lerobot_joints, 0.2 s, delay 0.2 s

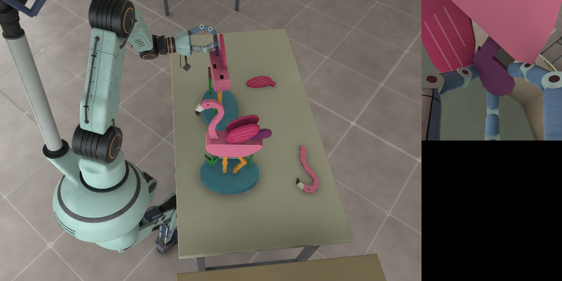R joints -25 23 118 -113 82 48, 544 9 316, 74 -67 -1, 65 72 -24, 40, tips 0 -26 146, 27 16 146, -23 15 146. Torso joints 187. Base. Camera -250 -648 1201, 41 36 -84, 64 -77 -1
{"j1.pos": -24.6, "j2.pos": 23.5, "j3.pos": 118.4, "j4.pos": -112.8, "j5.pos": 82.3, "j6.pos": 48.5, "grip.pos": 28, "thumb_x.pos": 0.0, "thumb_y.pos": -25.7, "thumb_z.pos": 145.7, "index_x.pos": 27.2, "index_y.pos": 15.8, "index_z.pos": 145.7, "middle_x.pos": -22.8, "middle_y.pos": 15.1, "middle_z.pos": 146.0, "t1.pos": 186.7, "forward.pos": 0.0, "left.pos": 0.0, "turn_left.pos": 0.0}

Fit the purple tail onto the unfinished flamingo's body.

{"j1.pos": -24.3, "j2.pos": 24.9, "j3.pos": 118.4, "j4.pos": -112.9, "j5.pos": 82.3, "j6.pos": 50.1, "grip.pos": 19, "thumb_x.pos": 1.0, "thumb_y.pos": -20.3, "thumb_z.pos": 143.8, "index_x.pos": 7.3, "index_y.pos": 8.6, "index_z.pos": 137.1, "middle_x.pos": -6.8, "middle_y.pos": 10.7, "middle_z.pos": 140.0, "t1.pos": 186.4, "forward.pos": 0.1, "left.pos": 0.0, "turn_left.pos": 0.0}
